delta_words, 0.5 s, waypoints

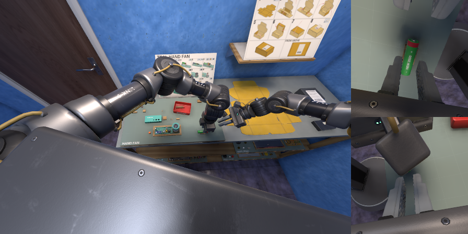R 263 603 323, -70 71 -4, -5 0 100, 13. L 177 654 307, -1 100 -1, 6 -1 -100, 23. Base. Head 15 59. Camera 723, 0 86 52, 100 0 0

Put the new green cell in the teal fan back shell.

R right 0 L left 5 down 27 near 2 tipaway 0 B500500500
